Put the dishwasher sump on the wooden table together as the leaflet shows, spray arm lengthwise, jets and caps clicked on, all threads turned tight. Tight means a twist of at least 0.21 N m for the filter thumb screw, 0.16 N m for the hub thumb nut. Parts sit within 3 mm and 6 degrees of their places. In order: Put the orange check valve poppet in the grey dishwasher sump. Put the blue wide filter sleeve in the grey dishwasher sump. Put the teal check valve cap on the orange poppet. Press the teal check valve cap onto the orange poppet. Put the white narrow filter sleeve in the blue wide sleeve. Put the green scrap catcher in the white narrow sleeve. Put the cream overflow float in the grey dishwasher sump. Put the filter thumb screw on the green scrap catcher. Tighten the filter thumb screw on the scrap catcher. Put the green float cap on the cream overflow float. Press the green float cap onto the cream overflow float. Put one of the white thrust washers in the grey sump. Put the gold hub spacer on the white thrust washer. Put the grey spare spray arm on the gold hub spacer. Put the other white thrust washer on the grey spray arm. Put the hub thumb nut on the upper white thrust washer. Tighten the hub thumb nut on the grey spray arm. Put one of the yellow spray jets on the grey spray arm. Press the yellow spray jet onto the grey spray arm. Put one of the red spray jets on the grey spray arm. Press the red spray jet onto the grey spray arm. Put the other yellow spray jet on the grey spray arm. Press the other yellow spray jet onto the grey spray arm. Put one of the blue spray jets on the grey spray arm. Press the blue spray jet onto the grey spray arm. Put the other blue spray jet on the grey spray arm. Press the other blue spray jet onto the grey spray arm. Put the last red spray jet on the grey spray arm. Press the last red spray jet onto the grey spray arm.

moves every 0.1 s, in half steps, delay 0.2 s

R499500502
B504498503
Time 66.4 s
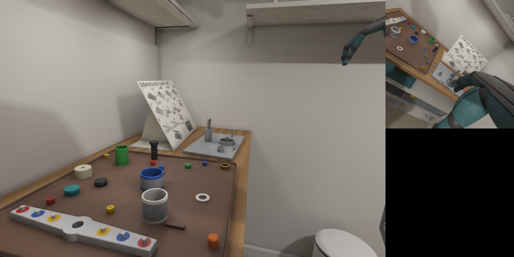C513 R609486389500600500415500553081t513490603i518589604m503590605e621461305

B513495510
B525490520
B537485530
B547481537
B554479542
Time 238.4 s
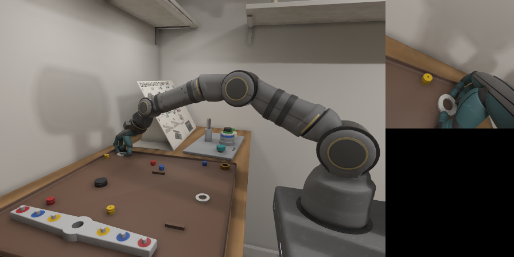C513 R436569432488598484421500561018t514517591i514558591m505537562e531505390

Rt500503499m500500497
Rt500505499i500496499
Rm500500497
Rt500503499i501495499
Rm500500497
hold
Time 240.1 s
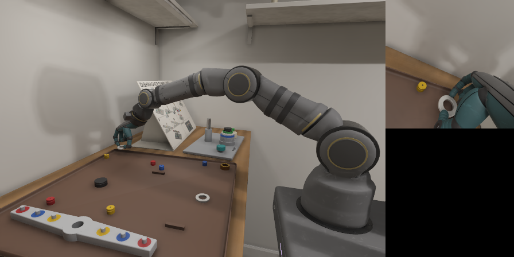C513 R438560432488598484421500561017t514518591i514559592m505537555e534499388

R608454499498496501500
R614458502497496499500
R615460510497496499500
R615460518497496499500
R613462526497496499500
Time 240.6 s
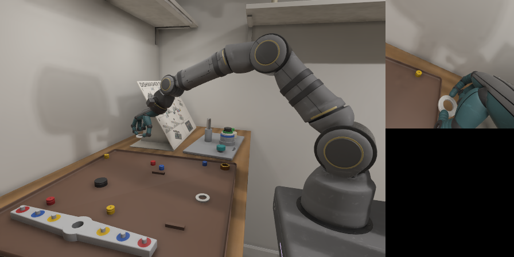C513 R459549432487598483420500559017t514518591i514559592m505537555e553480386

R611464534497496499500
R609466545497496502500
R605468555497496502500
R600472562
R594472571497496499500
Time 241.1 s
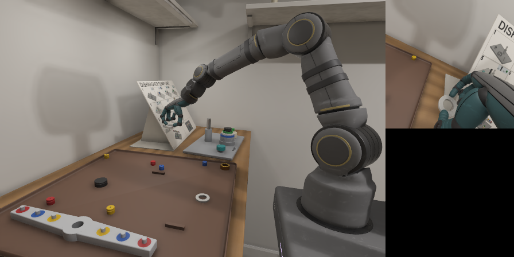C513 R485541439486597481418500557017t514518591i514559592m505537555e569473383

R588474580497496499500
R583476587498496501500
R578480590498496501500
R571482595498496501500
R561496589
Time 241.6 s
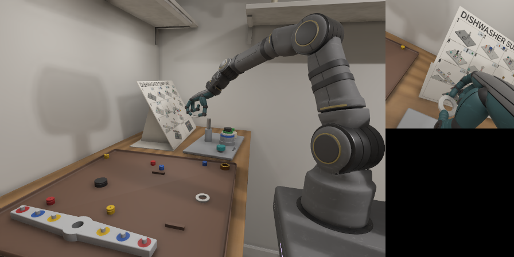C513 R506535457486597479416500555017t514518591i514559592m505537555e573475389

R548514581498498501500
R530530552
R514538526
R503528508
hold
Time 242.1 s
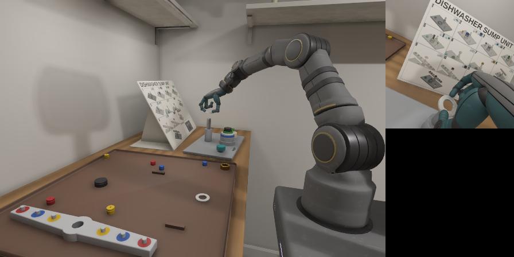C513 R517537474486596477415500553017t514518591i514559592m505537555e574482401

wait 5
R497500499
hold
hold
hold
R498498497503500501500
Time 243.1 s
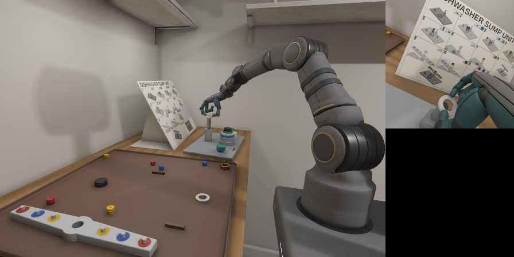C513 R517539475486596478415500553017t514518591i514559592m505537555e574483401

R496498493506500501500
R496498493
hold
hold
hold
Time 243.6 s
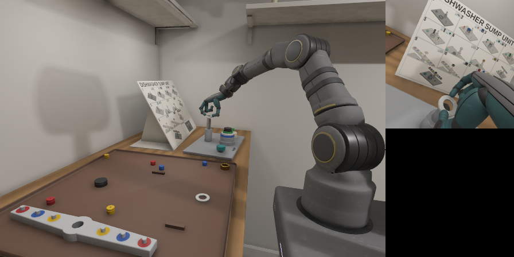C513 R517539474485597480415498553017t514518591i514559592m505537555e574481400

R500502500498500501500
R500504500498500504500
R500508500
R500510500
R500510500
R498512501
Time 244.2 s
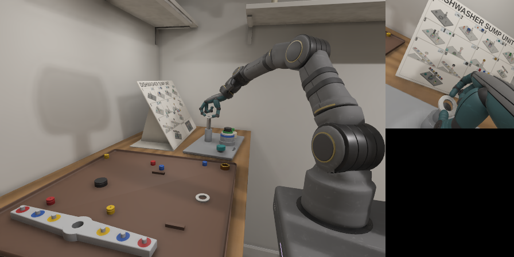C513 R517540474484596479415497553017t514518591i514559592m505537555e575482400

R498520501
R500530500
R499536498
R500536500
R498532501
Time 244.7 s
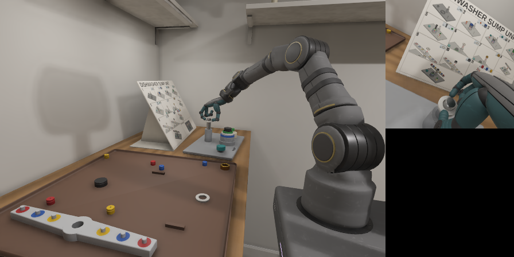C513 R517546474484596479415497553017t514518591i514559592m505537555e575483402

R499530498
R496522498
R498512497
hold
hold
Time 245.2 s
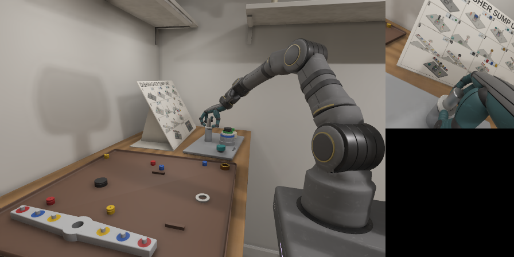C513 R517551474483596479415497553017t514518591i514559592m505537554e575484403

hold
R496502498t499501499i500496498m500501500
Rt500501500i500498500m500501500
R496500498t500499500i500501500m500500501
R496494498i500502500m500499501
R496478498t500497500i500503500
R494462494502498499500t500497500i500503500
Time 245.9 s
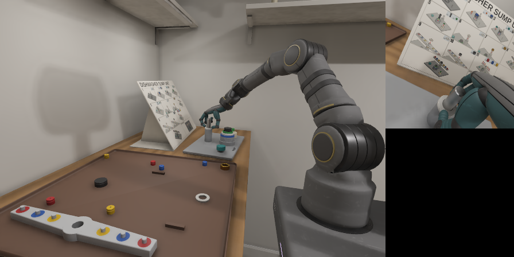C513 R517552474483596479415497553018t514518591i514559592m505537554e575484403

R482444476505492497500t499494500i499506500m500500501
R468440452507482493500t498495500i499506500m500501503
R459452427512472490500t499497500m500500505
R469470420517466489500m500500505
R487486416520462490500m500500504
